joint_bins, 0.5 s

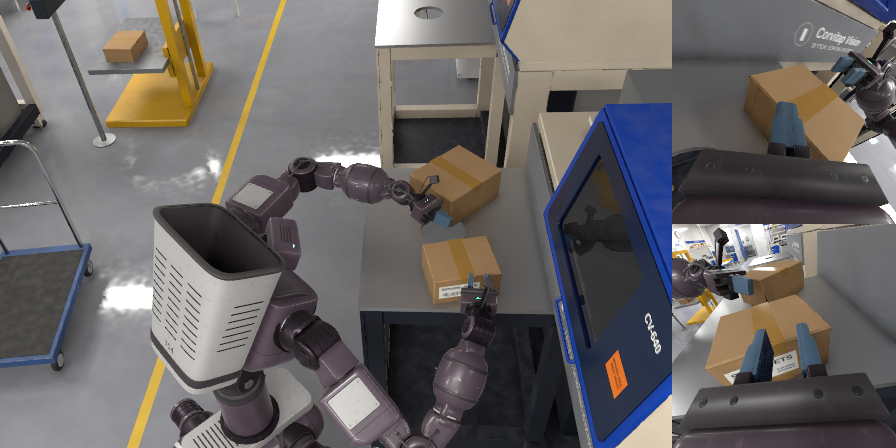R joints 25 60 32 119 104 -42 -27, 645 -391 135, 76 65 0, 65 -76 0, 30. L joints 115 41 -74 84 -36 18 -41, 758 -168 137, 14 -97 -18, -97 -18 19, 0. Torso joints 121. Camera -342 -1117 1500, 43 59 -68, 76 -64 -8

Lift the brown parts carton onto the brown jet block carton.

118 124 121 127 132 128 150 0 120 123 126 122 128 134 127 1 128
